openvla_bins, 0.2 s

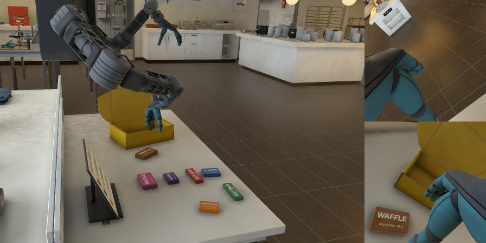R -124 20 1490, -4 95 31, -59 -28 76, 82, tips 15 -1 124, 21 96 126, 4 95 125, -12 96 122. L -73 -442 1926, -4 95 32, -98 2 -19, 96, tips 15 12 123, 21 -106 124, 4 -106 125, -13 -107 122. Base. Camera 636, 4 -95 -32

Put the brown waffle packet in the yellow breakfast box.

117 148 131 130 96 118 218 128 128 128 128 128 128 128 128 128 128 128 128 128 128 128 128 128 128 255 128 128 128 128 128 128 128 128 128 128 128 128 128 128 128
